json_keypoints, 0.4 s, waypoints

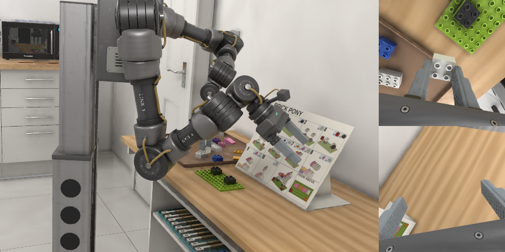R 502 -346 252, 75 -23 -63, -43 -89 -19, 110. L 328 187 91, 0 0 -100, -69 -72 0, 30. Base. Camera 112 -1443 566, 9 97 -24, 99 -7 7
{"right": {"points": [412.0, -318.8, 327.0, 529.2, -288.2, 264.2, 474.0, -403.3, 239.7]}, "left": {"points": [327.7, 186.5, 211.4, 310.4, 168.8, 91.3, 345.2, 205.2, 91.5]}, "base": [0.0, 0.0, 0.000]}

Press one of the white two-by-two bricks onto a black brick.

{"right": {"points": [412.3, -319.0, 326.7, 529.5, -288.4, 263.9, 474.3, -403.5, 239.2]}, "left": {"points": [364.9, 121.7, 212.6, 356.1, 117.9, 92.5, 374.5, 125.8, 92.6]}}
